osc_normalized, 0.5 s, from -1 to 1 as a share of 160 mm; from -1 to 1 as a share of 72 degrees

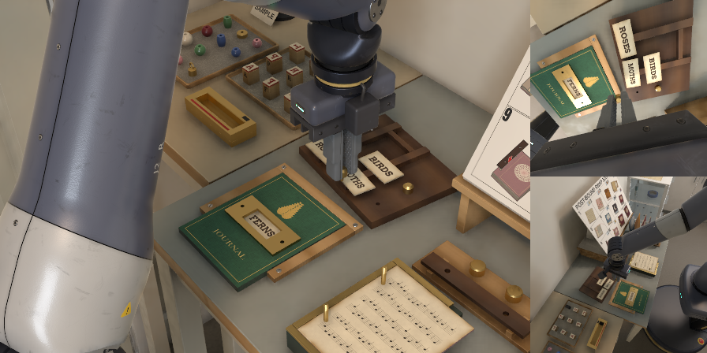R 516 115 75, 0 0 -100, 98 -21 0, 11. Camera -31 -360 686, 50 56 -65, 72 -69 -4

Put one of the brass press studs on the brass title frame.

[-0.410, 0.408, -0.124, 0.001, 0.001, 0.059, 1.00]
